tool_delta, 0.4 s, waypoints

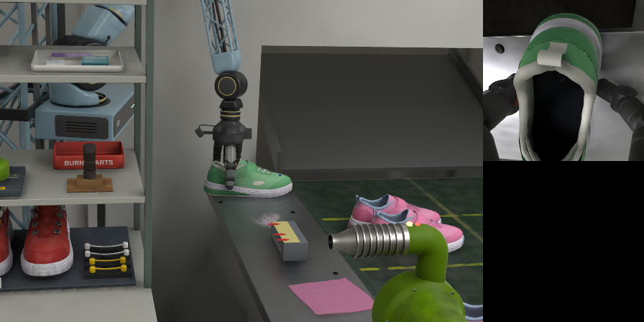R -7 759 2271, 1 99 -12, -9 12 99, 71, tips 0 -50 176, 30 105 171, 0 44 178, -30 106 171. Base. Camera 802, 1 30 96, 100 -4 0

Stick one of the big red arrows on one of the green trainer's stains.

R469500501500499488484t500504499i500501499m500494499r500501500 B500500500
